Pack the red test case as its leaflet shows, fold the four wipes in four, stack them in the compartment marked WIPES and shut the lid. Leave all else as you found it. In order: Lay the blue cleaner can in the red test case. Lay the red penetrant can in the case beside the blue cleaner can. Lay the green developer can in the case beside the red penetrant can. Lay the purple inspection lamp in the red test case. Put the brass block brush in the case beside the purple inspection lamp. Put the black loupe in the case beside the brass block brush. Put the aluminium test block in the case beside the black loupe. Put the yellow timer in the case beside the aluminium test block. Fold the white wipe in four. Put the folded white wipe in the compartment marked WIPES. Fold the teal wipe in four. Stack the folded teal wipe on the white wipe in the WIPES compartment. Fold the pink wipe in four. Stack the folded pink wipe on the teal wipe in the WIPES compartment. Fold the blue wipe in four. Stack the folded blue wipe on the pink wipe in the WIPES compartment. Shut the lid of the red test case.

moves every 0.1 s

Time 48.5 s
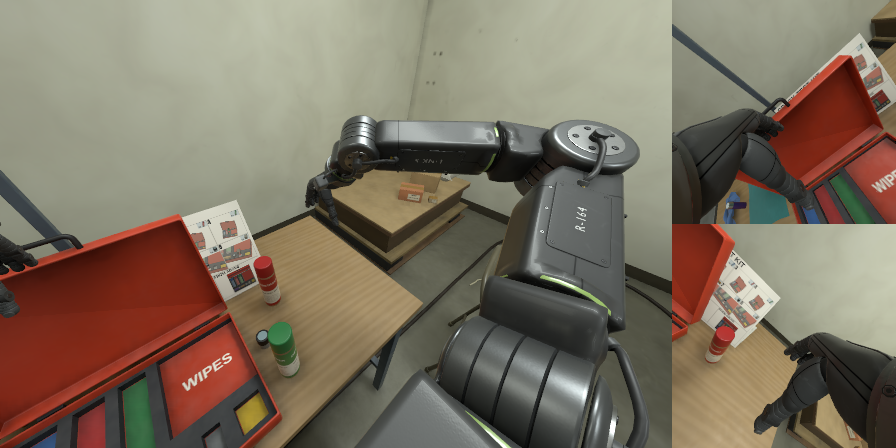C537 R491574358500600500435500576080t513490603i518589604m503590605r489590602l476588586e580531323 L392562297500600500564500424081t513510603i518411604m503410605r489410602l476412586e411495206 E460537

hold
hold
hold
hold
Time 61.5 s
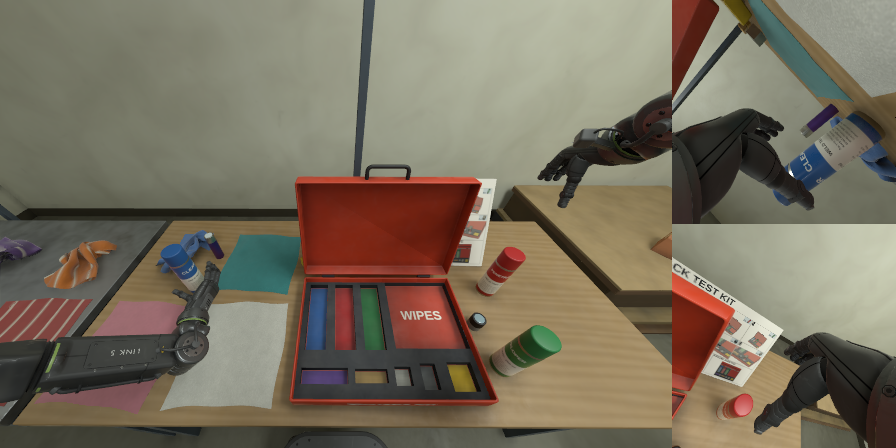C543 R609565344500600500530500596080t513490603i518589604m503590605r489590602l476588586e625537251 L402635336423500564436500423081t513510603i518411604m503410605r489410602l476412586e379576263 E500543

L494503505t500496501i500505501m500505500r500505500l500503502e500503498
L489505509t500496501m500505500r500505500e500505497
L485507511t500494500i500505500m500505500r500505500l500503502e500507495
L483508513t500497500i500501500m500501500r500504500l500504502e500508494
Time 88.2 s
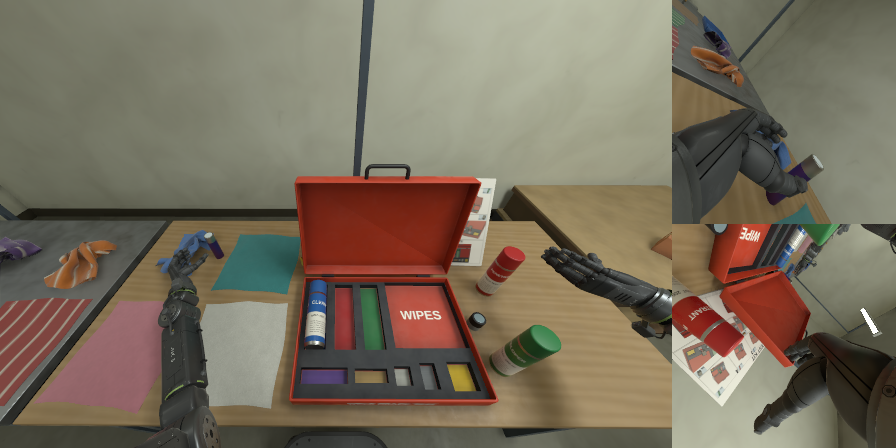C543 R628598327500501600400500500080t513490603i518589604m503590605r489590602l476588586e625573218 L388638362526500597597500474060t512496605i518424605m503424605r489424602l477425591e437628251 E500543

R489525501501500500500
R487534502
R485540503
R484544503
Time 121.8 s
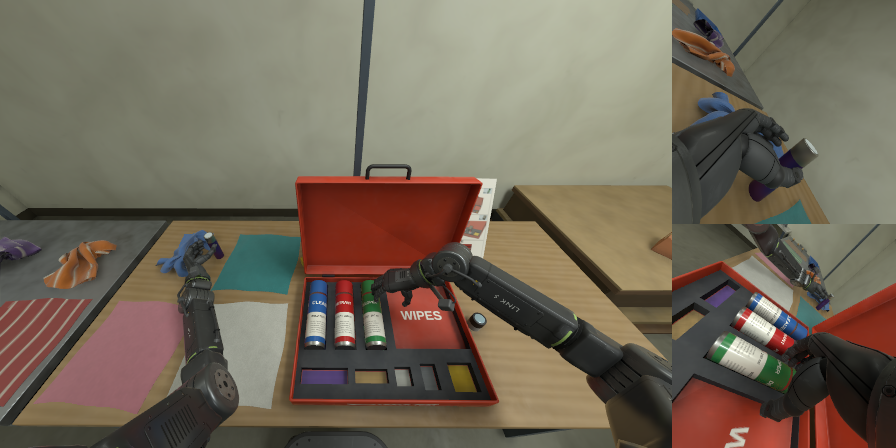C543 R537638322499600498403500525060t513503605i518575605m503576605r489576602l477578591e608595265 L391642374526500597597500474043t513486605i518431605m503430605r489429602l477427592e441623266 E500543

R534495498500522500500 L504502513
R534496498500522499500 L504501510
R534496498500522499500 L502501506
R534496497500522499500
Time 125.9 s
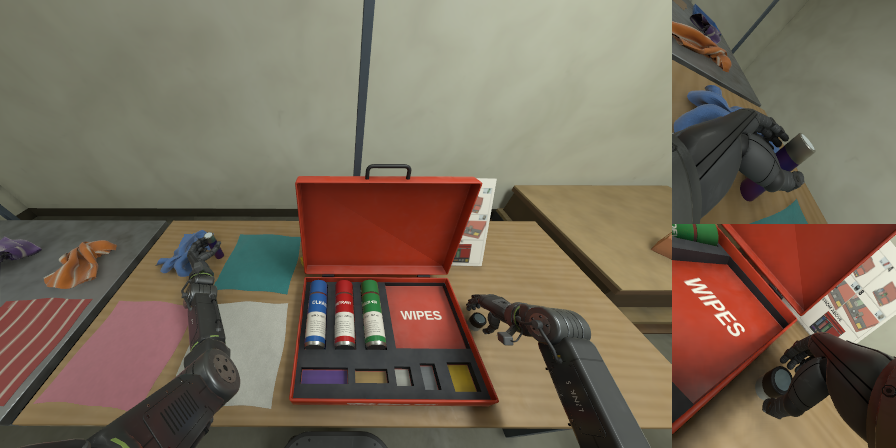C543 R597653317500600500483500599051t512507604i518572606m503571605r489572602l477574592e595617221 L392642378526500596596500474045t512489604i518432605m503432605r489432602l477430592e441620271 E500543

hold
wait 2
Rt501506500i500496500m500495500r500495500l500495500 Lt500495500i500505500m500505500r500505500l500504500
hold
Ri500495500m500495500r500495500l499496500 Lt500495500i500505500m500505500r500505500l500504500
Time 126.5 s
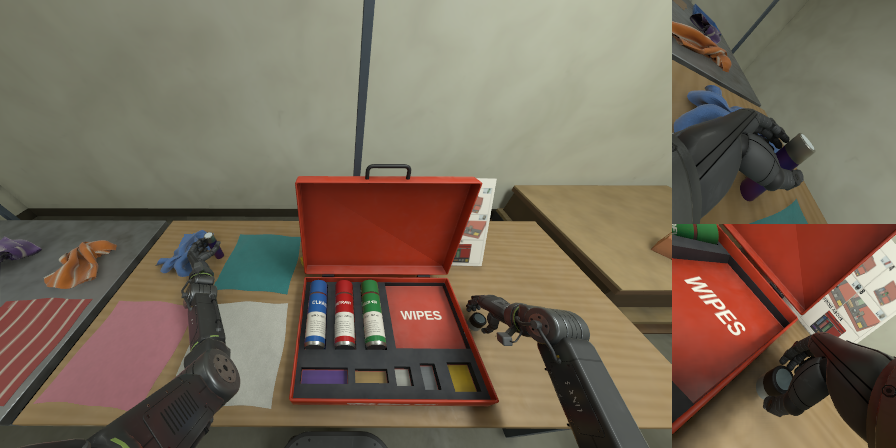C543 R597654317500600500483500599044t513511604i518569606m503568605r489568602l478569592e595617221 L392642378526500596596500474038t512486604i518436605m503436605r489435602l477433592e441620271 E500543

Rt500504500i500495500m500495500r500495500l499496500 Lt500496500i500505500m500505500r500505500l500504500
Rt500504500i500495500m500495500r500495500l500495500 Lt500496500i500505500m500505500r500505500l500504500
Rt500504500i500494500m500496500r500495500 Li500505500m500505500r500505500l500504500
Rt500504500i500494500m500495500r500495500l500495500 Lt500497500i500505500m500505500r500505500l500504500
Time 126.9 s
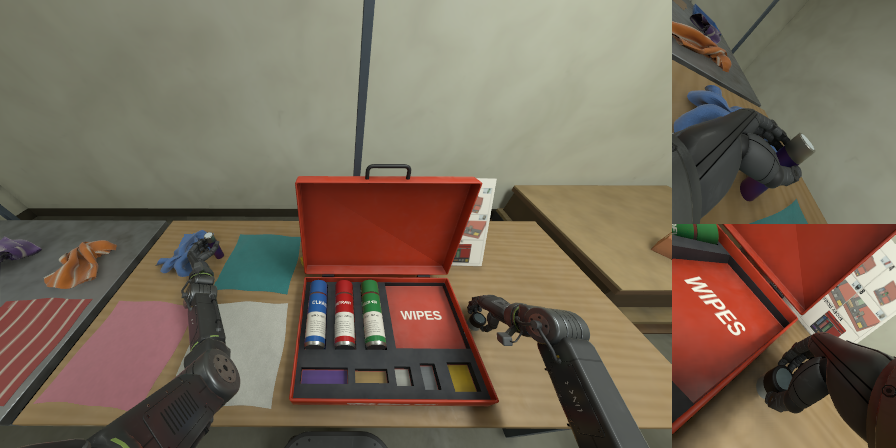C543 R597654317500600500483500599034t513516604i518563606m503562605r489562602l477564592e595617221 L392642378526500596596500474028t513482604i518441605m503441605r489441602l477438592e441620271 E500543

Rt500504500i500494500m500496500r500495500l500495500 Lt500501500i500506500m500505500r500505500l500504500
Rt500499500i500499500m500495500r500495500l500495500 Lt500496500i500502500m500501500r500505500l500506500
Rt500508499i500496499m500499500r500495500l500495500 Lt501486497i500505498m500501499r500501500l500506500
Rt501517496i500492498m500498499r500497500 Lt502476494i500508497m500502498r500502499
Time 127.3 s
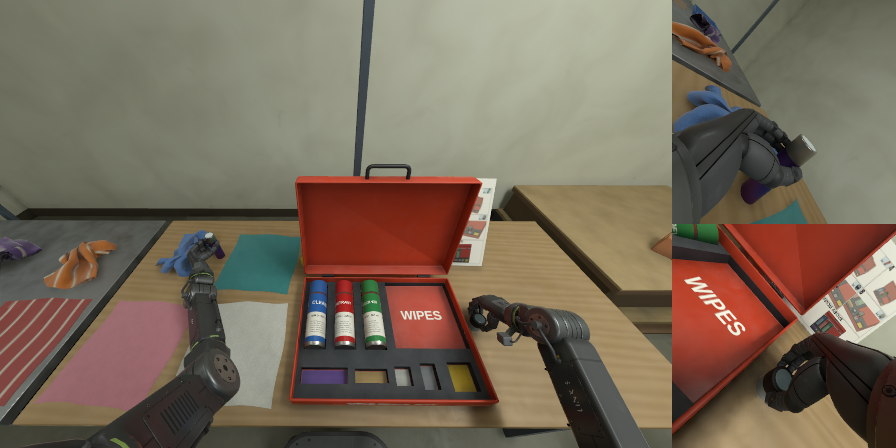C543 R597654317500600500483500599032t513515605i518560606m503559605r489557602l477559592e595617221 L392642378526500596596500474027t513484605i518444606m503444605r489445603l477443592e441620271 E500543

Rt502525493i499488497m501497498 Lt502476493i500510497m500504498r501503499
Rt502522494m501495498 Lt501477493i499513496m500507498l499502500
Rt502522494i499486496m501492498r500498500l500498500
Rt502521494i500485496 Ll500501500
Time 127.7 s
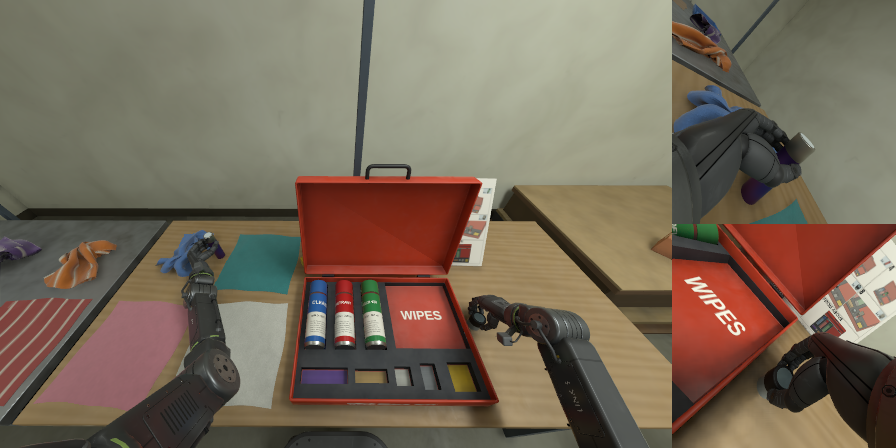C543 R597654317500600500483500599029t513519604i517560606m504560605r489554602l477556592e595617221 L392642378526500596596500474024t513480604i517443605m503443605r490444603l477447592e441620271 E500543

Rm500492498
hold
hold
R499495499 L499491498
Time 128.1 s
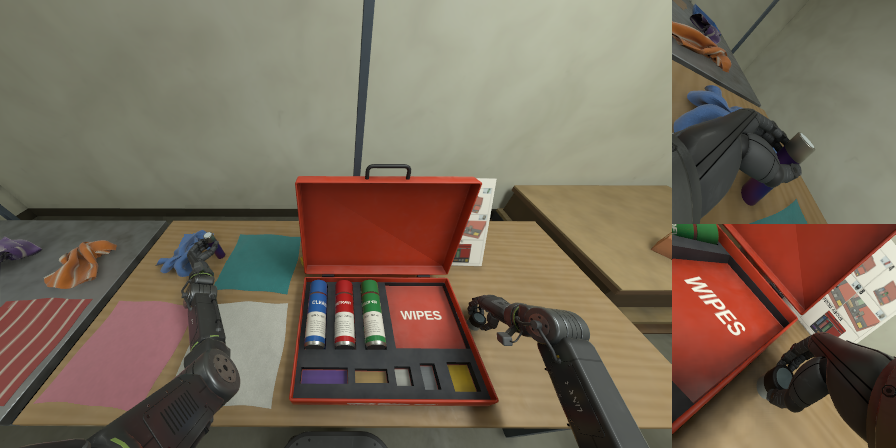C543 R597654317500600500483500599028t513519604i519560606m503560605r489553602l477555592e595617221 L392642378526500596596500474024t513480604i517443605m503444605r490444603l477448592e441620271 E500543

R499489499 L499481496
R500481499 L499469492499501501500
R500474499 L502462489498502503500
R499469498500499499500 L509466487496505505500
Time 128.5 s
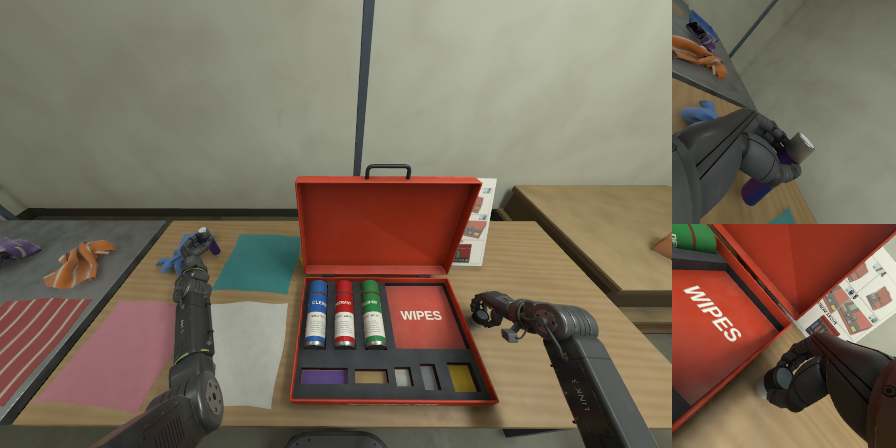C543 R597648317500600500483500599028t513519604i519560606m503560605r489553602l477555592e596616221 L391633376527502596596501473024t513480604i517443605m503444605r490444602l477448592e435624263 E500543

R499465498500498499500 L516475486494507507500e438499456
R498465496500495500500 L522487485491510510500e440491463
R497466495500493500500e522482502 L525494484489512511500t499478493m501506498e443484469
R497467493500490500500e529475499 L526497484488513513500e443478475
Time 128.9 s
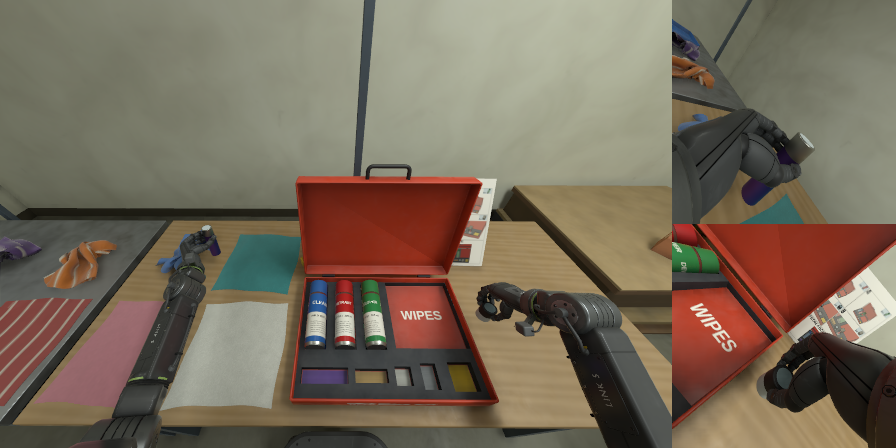C543 R597636316501600500478500597028t513519604i519560606m503560605r489553602l477555592e600613222 L399628372536515592592508463024t513480604i517443605m503443605r490444603l477448592e416623250 E500543

R496467491500488500500e533468497 L525498483488514513500e443472481
R495468491500487500500e532466497 L524499483487514514500
R495470491500487500500e529465498 L524499483487514514500
R495475492500488500500e523470499 L524498484488513514500
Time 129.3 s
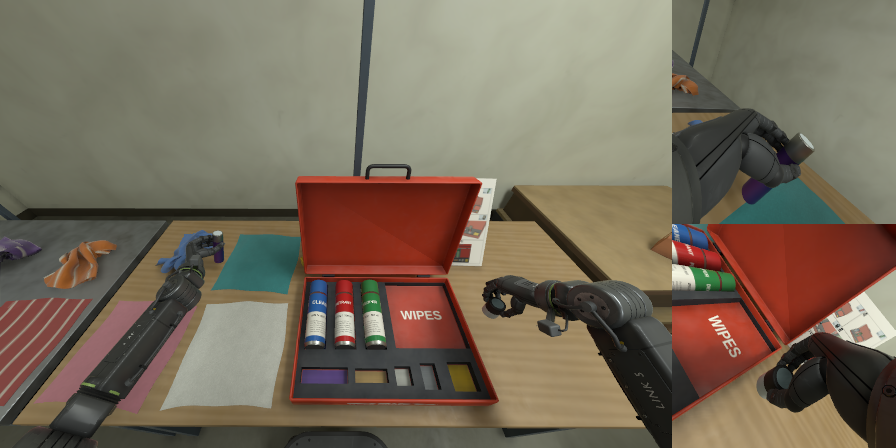C543 R595626314501600500464500593028t513519604i519560606m503560605r489553602l477555592e611603221 L407629366545534583584515448024t512480604i517443605m503443605r490444603l477448592e398613244 E500543

R496480494500491501500e518476500 L524498485488513513500
R498487496500494501500 L524497485488513514500
R499493497 L524496485487513514500
L523496484487513514500
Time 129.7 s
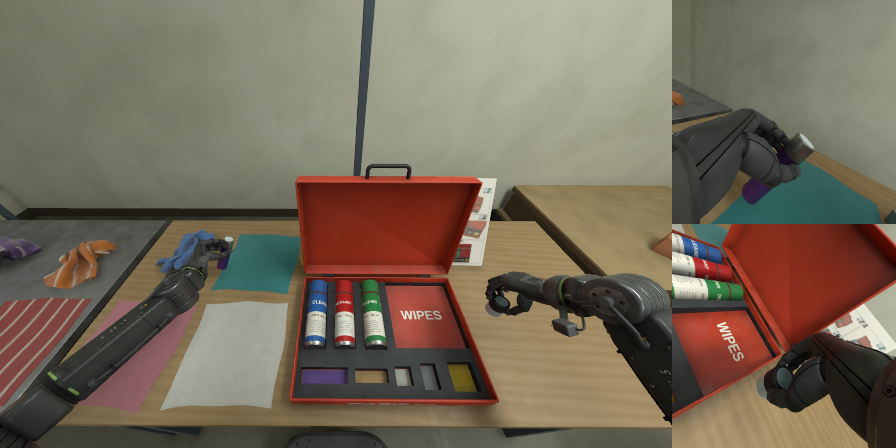C543 R594622312500600500458500591028t513519604i519560606m503560605r489553602l477555592e615596221 L415629361549549572575518436024t512480604i517443605m503443605r490444603l477448592e387601245 E500543

L523496485488513514500
L523496485488513514500
Rt503521494 L524496486488513513500
L526496485488513513500
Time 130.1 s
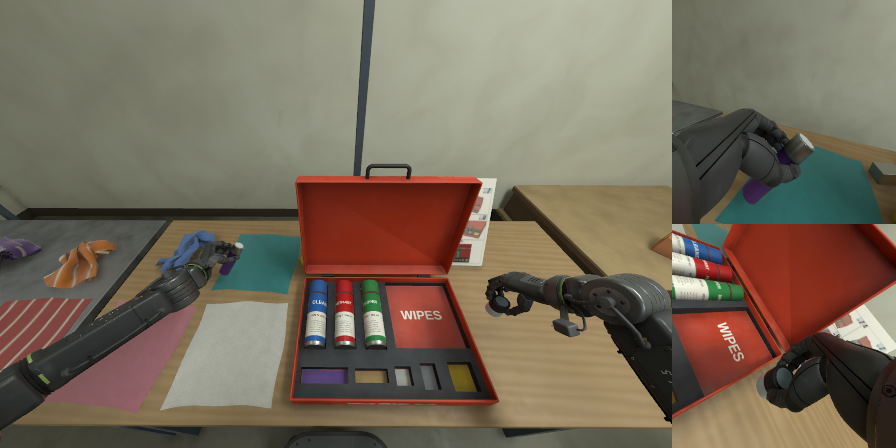C543 R594622312500600500458500591028t513519604i519560606m503560605r489553602l477555592e615596221 L424630355549568555561519423024t512480604i517443605m503443605r490444603l477448592e381591248 E500543

L528497483488513513500
L532498480488514514500
L536499477487514514500
L539500475487513513500e502494515
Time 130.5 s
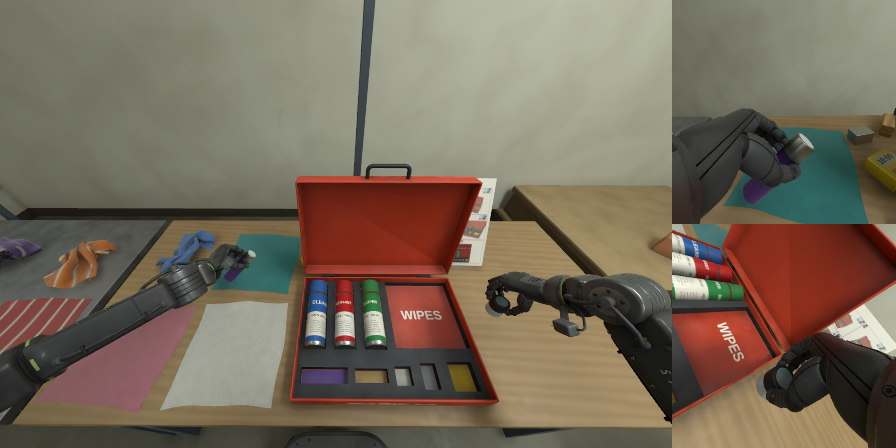C543 R594622312500600500458500591028t514519604i519560606m503560605r489553602l477555592e615596221 L433630350545580540548516414024t512480604i517443605m503443605r490444603l477448592e379586252 E500543

L541500474487513513500e505498518
L542501473488513513500e508502519
L543501473488513513500
L544501472488513513500
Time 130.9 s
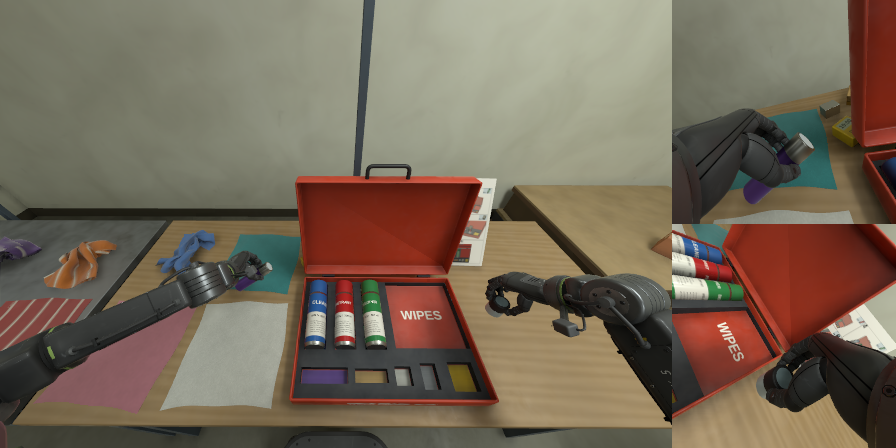C543 R594622312500600500458500591028t514519604i519560606m503560605r489553602l477555592e615596221 L448631339535592520531508405024t512480604i517443605m503443605r490444603l477448592e381586258 E500543

L545501472487513513500t501478493r500505498e518509529
L544501472487513514500e522509532
L543501473487513514500e525509534
L544501473488513513500r500503499e527502539
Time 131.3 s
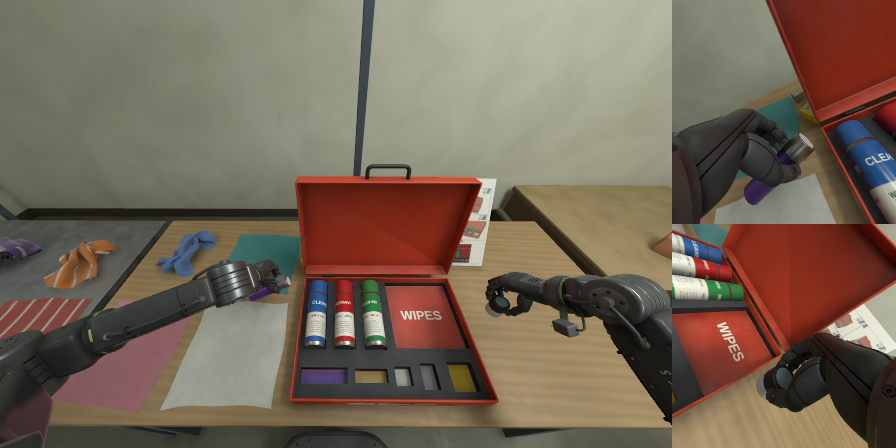C543 R594622312500600500458500591028t514519604i519560606m503560605r489553602l477555592e615596221 L462632330522598502517498401024t513480604i517443605m503443605r489445602l477448592e388590268 E500543

L545501472488513512500e527479552
L545502469489512511500e529454563
L542503467490510511500e535441566
L537504463492507509500e541441559
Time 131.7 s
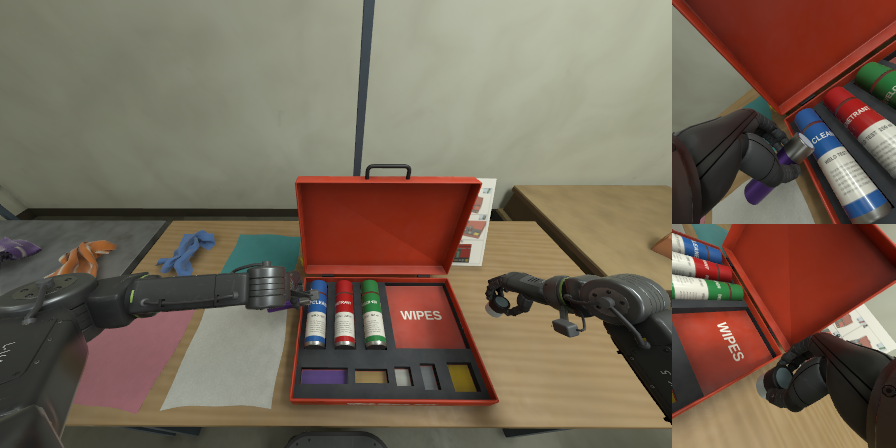C543 R594622312500600500458500591028t514519604i519560606m503560605r489553602l477555592e615596220 L477633319509599488504488401024t513480604i517443605m503443605r489445602l477448592e397580286 E500543

L534504459494505507500e547446551
L533505454496503505500e553454544
L532506452497502503500e561457539
L533507450498501502500e571462534
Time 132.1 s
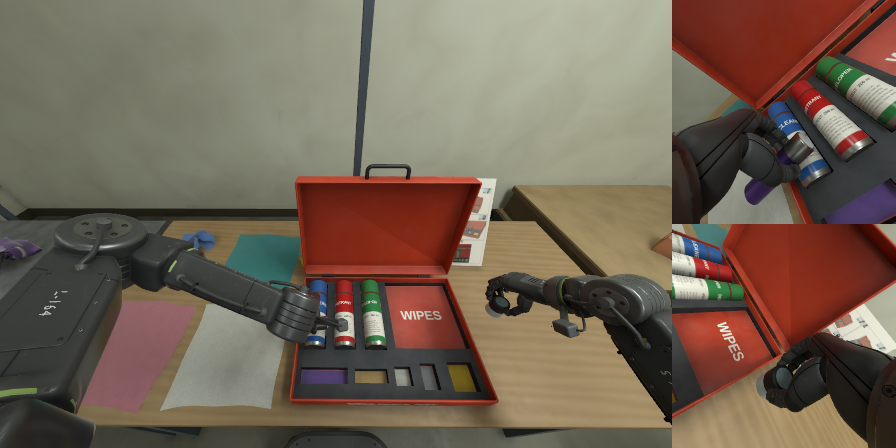C543 R594622312500600500458500591028t514519604i519560606m503560605r489553602l477555592e615596220 L488635305502599484501484401024t513480604i517443605m503443605r489445602l477448592e414564301 E500543

L532509450498501502500e578469527
L529512452498501502500e575480519
L523515457e568489511
L515518465e553499505
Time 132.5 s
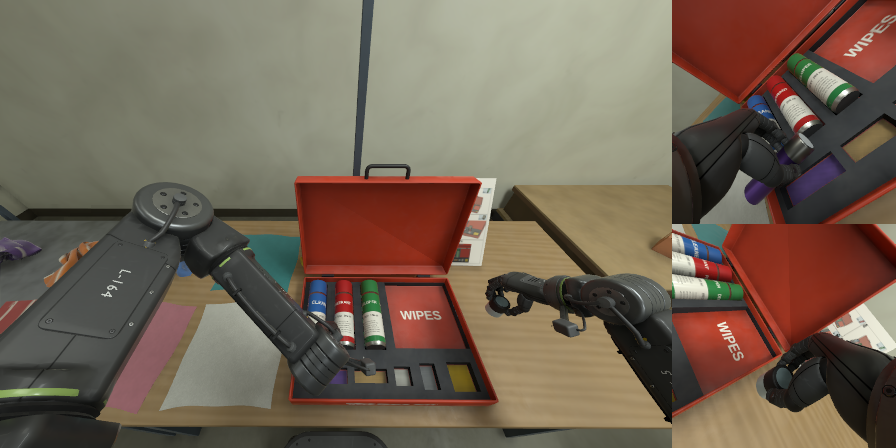C543 R594622312500600500458500591028t514519604i519560606m503560605r489553602l477555592e615596220 L497640290500598482500482402024t513480604i517443605m503443605r489445602l477448592e438557309 E500543

L509518474499501500500e537504502
L504513485e521505500
Le509502500
hold
